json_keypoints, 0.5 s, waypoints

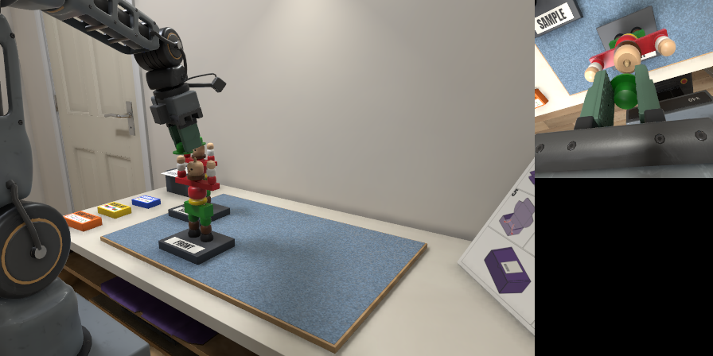R 437 100 248, 24 -4 -97, -16 -99 0, 25. Base. Camera -64 -521 382, 75 61 -26, 63 -78 -2
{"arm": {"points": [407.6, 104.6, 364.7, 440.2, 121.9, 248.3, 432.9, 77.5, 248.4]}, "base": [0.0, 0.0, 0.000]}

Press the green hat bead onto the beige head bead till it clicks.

{"arm": {"points": [425.3, 98.7, 356.9, 457.1, 110.9, 240.5, 451.6, 77.0, 240.5]}, "base": [0.0, 0.0, -0.001]}
